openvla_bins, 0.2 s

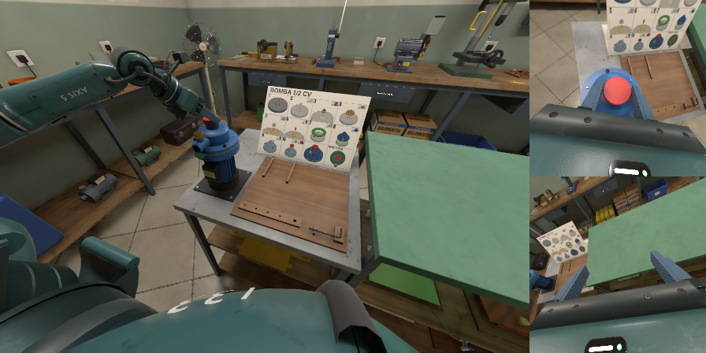R 535 68 -52, 26 -19 95, 92 36 -18, 110. L -164 -180 532, 47 19 86, 73 45 -51, 46. Base. Head 20 42. Camera 497, 0 -74 -68

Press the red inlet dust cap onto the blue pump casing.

128 128 128 128 128 128 255 128 128 128 128 128 128 140 128 128 128 128 128
